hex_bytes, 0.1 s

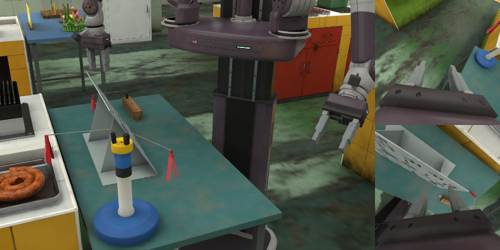R -323 458 1507, 3 100 3, -90 2 43, 52. L 347 457 898, -49 64 -59, -77 -1 63, 56. Base. Camera 766, 0 42 91, 100 -1 0

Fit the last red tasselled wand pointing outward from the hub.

70788B8738057FA8D572D8008057FB800800800685800800800
